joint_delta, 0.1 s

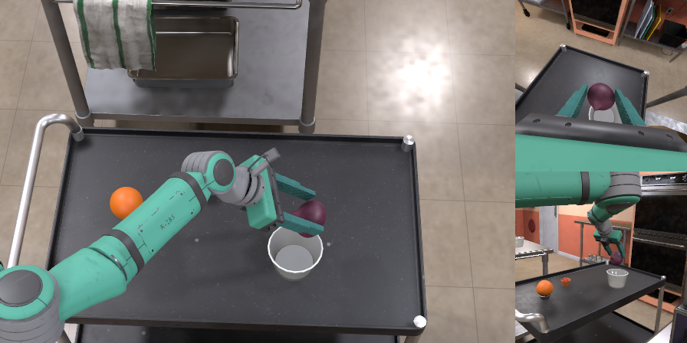R joints 105 98 -104 93 58 -49 -116, 434 -722 1003, 35 -59 -72, -86 -51 0, 66. Camera -326 -907 2449, 48 19 -86, 36 -93 0

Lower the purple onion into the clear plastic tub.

R531506498535491501513497
